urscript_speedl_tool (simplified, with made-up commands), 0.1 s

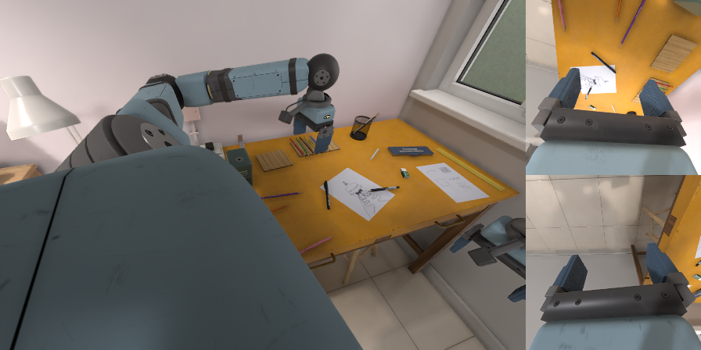R 446 419 189, 0 100 0, -43 0 90, 94. L 133 326 514, 0 100 0, -43 0 90, 94. Camera 602, 0 67 74, 100 0 0

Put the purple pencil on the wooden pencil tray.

right: speedl(in_tool([0.000, 0.000, 0.000, 0.00, 0.00, 0.00]), a=5)
right: rq_move(0)
left: speedl(in_tool([0.015, 0.016, 0.080, -0.04, -0.12, 0.09]), a=5)
left: rq_move(109)
